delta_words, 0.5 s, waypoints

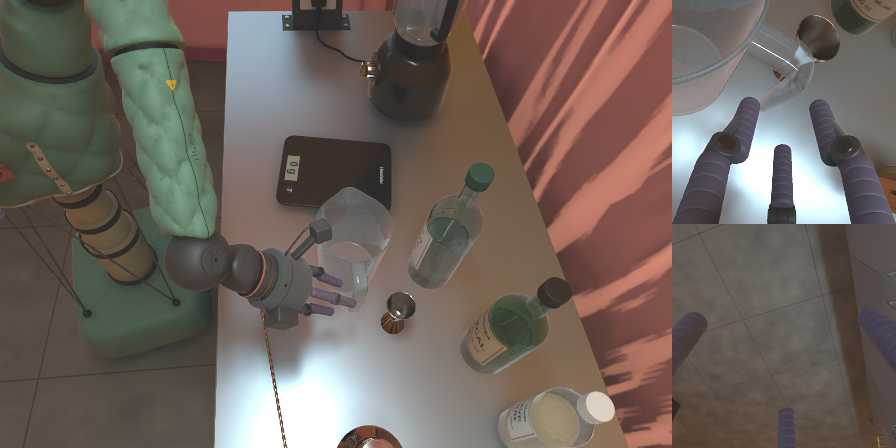R -433 500 272, 0 100 0, 94 0 33, 102. L 41 668 261, 72 69 8, 64 -61 -46, 40. Camera 1746, 5 86 51, 100 -6 0

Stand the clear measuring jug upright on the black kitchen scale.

R right 0 L right 43 down 40 away 5 tipaway 0 close 31
